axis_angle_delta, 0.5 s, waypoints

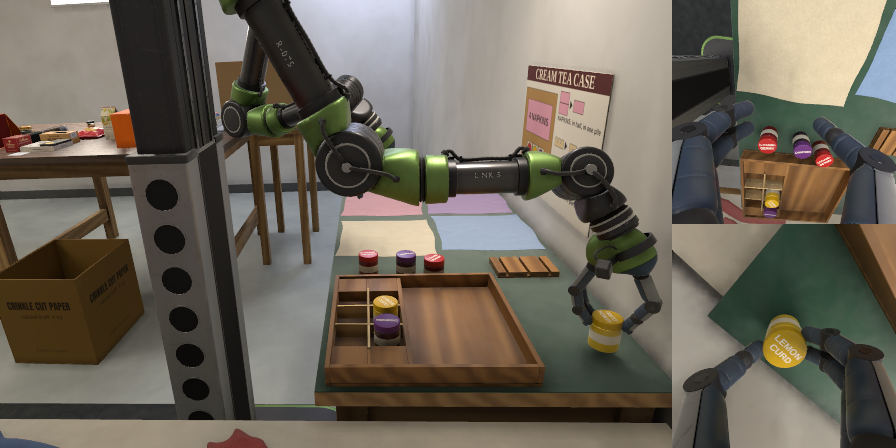R 659 -309 70, 0 0 -100, -79 61 0, 36, tips 0 -27 145, 12 26 146, -12 26 146. L 310 119 162, 0 0 -100, 100 3 0, 61, tips 0 40 145, 12 -39 146, -12 -39 146. Base. Camera 279 -957 487, -6 93 -35, 100 5 -5

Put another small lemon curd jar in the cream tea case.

right position: -3.3 0.6 5.3; gripper: 2.1; thumb: 0.0 1.3 -0.3; index: 0.0 -1.1 -0.3; middle: 0.0 -1.1 -0.3
left position: 0.0 0.0 0.0; gripper: 6.1; thumb: 0.0 0.0 0.0; index: 0.0 0.0 0.0; middle: 0.0 0.0 0.0
base: 0.0 0.0 0.0
